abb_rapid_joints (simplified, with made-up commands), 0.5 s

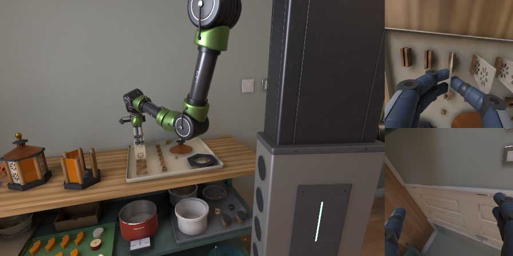R joints 6 -15 138 0 -105 0, 476 -258 247, 84 -8 -54, 53 -5 84, 126, tips 0 -75 146, 12 74 147, -12 74 147. L joints 51 10 98 20 -78 146, 413 577 123, -7 -2 -100, 96 26 -8, 0, tips 0 9 145, 12 -6 146, -12 -6 146. Torso joints 751. Base. Camera -594 288 487, 96 1 -29, 0 -100 -3
T_ROB_R: MoveAbsJ [5.6,-15.3,138.3,0.1,-105.3,0.1], v10, fine, tool0;
T_ROB_R: g_MoveTo 126.1;
T_ROB_R: Set_thumb [0.0,-74.9,145.6];
T_ROB_R: Set_index [11.5,73.7,146.7];
T_ROB_R: Set_middle [-11.5,73.7,146.7];
T_ROB_L: MoveAbsJ [50.6,10.2,97.9,20.2,-78.5,145.6], v10, fine, tool0;
T_ROB_L: g_MoveTo 0.0;
T_ROB_L: Set_thumb [0.0,9.5,144.9];
T_ROB_L: Set_index [11.5,-6.2,146.2];
T_ROB_L: Set_middle [-11.5,-6.1,146.5];
Set_torso [751.3];
Set_base [0.0,0.0,0.0];

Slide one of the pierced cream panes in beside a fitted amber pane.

T_ROB_R: Set_index [11.5,73.6,146.8];
T_ROB_R: Set_middle [-11.5,73.6,146.8];
T_ROB_L: MoveAbsJ [50.6,11.1,100.7,20.0,-81.9,146.9], v50, fine, tool0;
T_ROB_L: g_MoveTo 0.6;
T_ROB_L: Set_thumb [0.0,1.9,141.3];
T_ROB_L: Set_index [11.5,-0.2,143.5];
T_ROB_L: Set_middle [-11.5,0.0,143.7];
